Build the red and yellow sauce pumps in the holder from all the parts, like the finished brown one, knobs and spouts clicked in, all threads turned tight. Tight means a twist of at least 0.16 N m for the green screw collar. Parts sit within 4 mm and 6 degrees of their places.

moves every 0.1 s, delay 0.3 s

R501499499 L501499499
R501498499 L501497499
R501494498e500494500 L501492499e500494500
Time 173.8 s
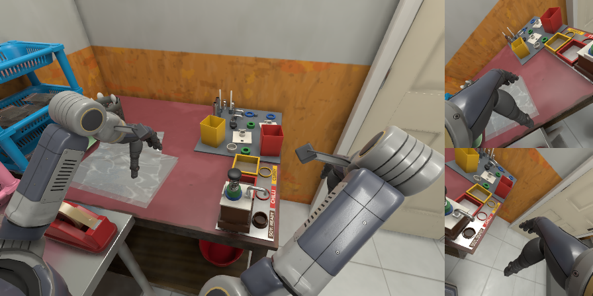C540 R559595326500600500530500595096t515488623i521606624m504606625r487607622l472604602e505592269 L447599359500600500470500405096t515512623i521394624m504394625r487393622l472396602e402600291 E518540

R500487498e500487499 L501486498e500487499
R500481498e500482499 L500481498e500482499
R501477498e500478502 L500477498e500479501
R501474499e501476504 L501473499e500476504
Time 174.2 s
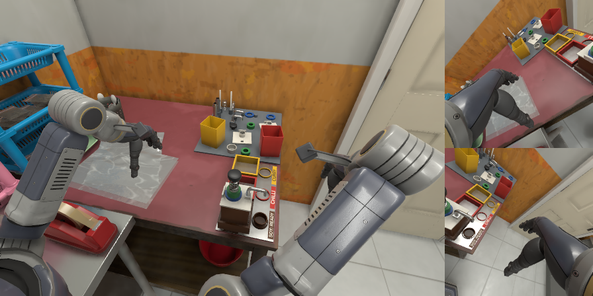C540 R559595326500600500530500595096t515488623i521606624m504606625r487607622l472604602e505593269 L447599359500600500470500405096t515512623i521394624m504394625r487393622l472396602e402601291 E518540

R501476499e501478502 L501476499e500478503
R501479499e500480500 L501480499e500480500
R501480499e500480500 L500480498e500480499
R500480499e500480500 L500479498e500480500
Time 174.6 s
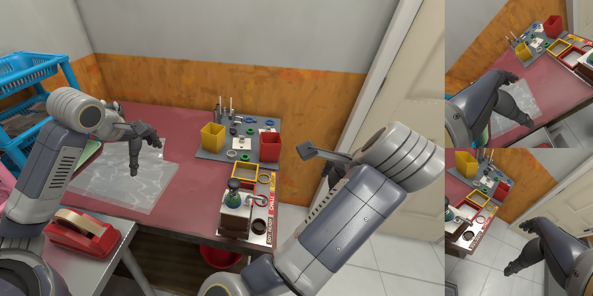C540 R559593326500600500530500595096t515488623i521606624m504606625r487607622l472604602e505592270 L447597359500600500470500405096t515512623i521394624m504394625r487393622l472396602e402600292 E518540

R500480498e500480500 L501479498e500480501
R501481498e500481500 L501481499e501481500
R501480499e501480500 L501480499e501481500
R501479499e501479501 L501478499e500479501
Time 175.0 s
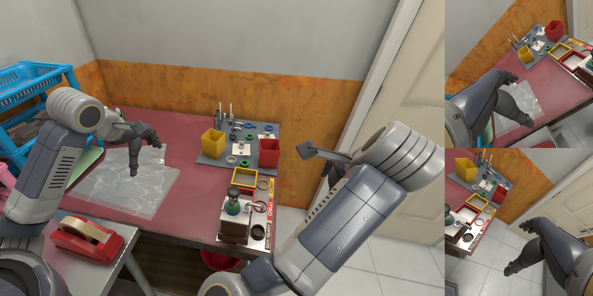C540 R559593326500600500530500595096t515488623i521606624m504606625r487607622l472604602e505592270 L447597359500600500470500405096t515512623i521394624m504394625r487393622l472396602e402600292 E518540

R501480499e500481500 L501479498e500480500
R501480498e500481500 L501481498e501481499
R501480498e500480500 L500480499e501481500
R501482498e500481499 L500481499e500481499
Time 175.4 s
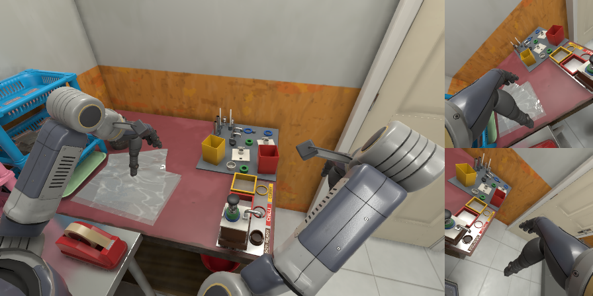C540 R559593326500600500530500595096t515488623i521606624m504606625r487607622l472604602e505592270 L447597359500600500470500405096t515512623i521394624m504394625r487393622l472396602e402600292 E518540

R500487499e500485497 L501486498e501485497
R500493499e500492498 L501492498e501492498
hold
R501499498 L501499499
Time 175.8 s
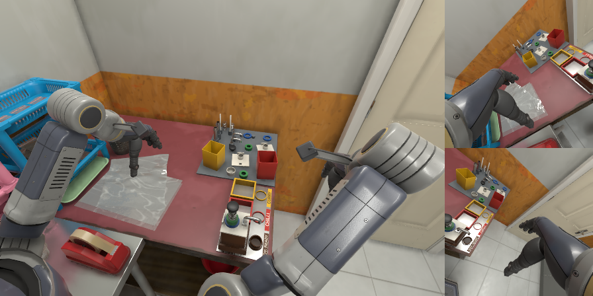C540 R559594326500600500530500595096t515488623i521606624m504606625r487607622l472604602e505592270 L447598359500600500470500405096t515512623i521394624m504394625r487393622l472396602e402600291 E518540

hold
hold
hold
B501498502
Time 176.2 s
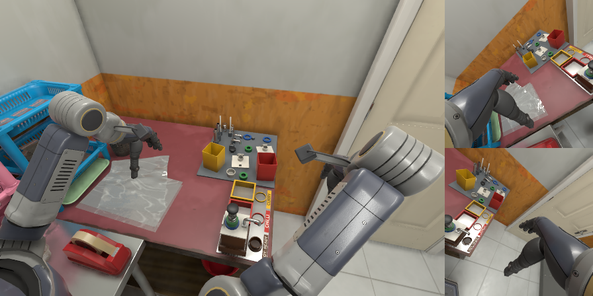C540 R559595326500600500530500595096t515488623i521606624m504606625r487607622l472604602e505592269 L447599359500600500470500405096t515512623i521394624m504394625r487393622l472396602e402600291 E518540

B502492508
B505483517
B507475526
B510467533
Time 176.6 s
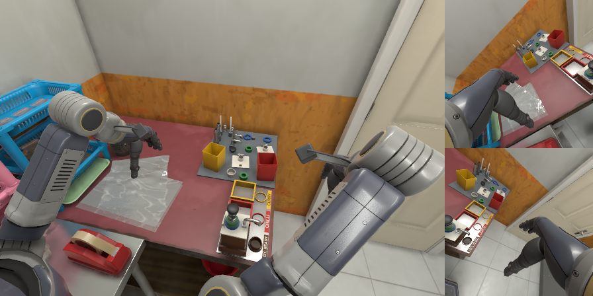C540 R559595326501600500530500595096t515488623i521606624m504606625r487607622l472604602e505592269 L448599359500600500470500405096t515512623i521394624m504394625r487393622l472396602e402600291 E518540

B512460540
B514455547
B516450552
B518445557
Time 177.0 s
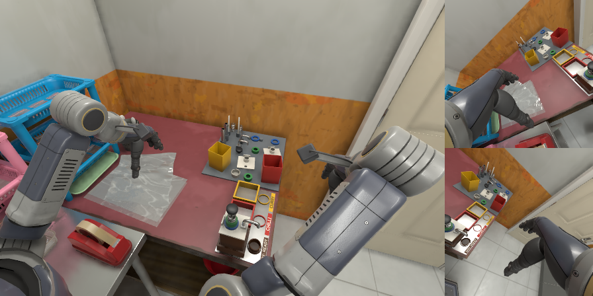C540 R560595326501600500530500595096t515488623i521606624m504606625r487607622l472604602e504592270 L448599359500600500470500405096t515512623i521394624m504394625r487393622l472396602e402600293 E518540

B520441561
B521438564
B521436566
B521435567
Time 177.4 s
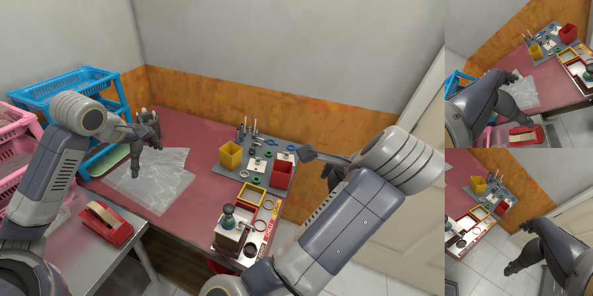C540 R560595326501600500530500595096t515488623i521606624m504606625r487607622l472604602e503592270 L448599359500600500470500405096t515512623i521394624m504394625r487393622l472396602e401600294 E518540

B521436566
B521437565
B520440563
B519443559
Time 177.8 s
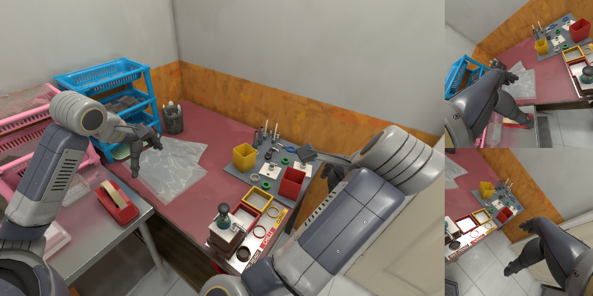C540 R559595326500600500530500595096t515488623i521606624m504606625r487607622l472604602e505592270 L447599359500600500470500405096t515512623i521394624m504394625r487393622l472396602e402600291 E518540

B518447554
B515452549
B513458543
B511465536
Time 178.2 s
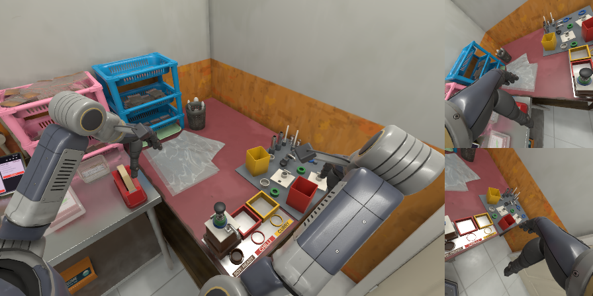C540 R559595326500600500530500595096t515488623i521606624m504606625r487607622l472604602e502592269 L447599359500600500470500405096t515512623i521394624m504394625r487393622l472396602e400600293 E518540

B508472529
B506480521
B504488513
hold
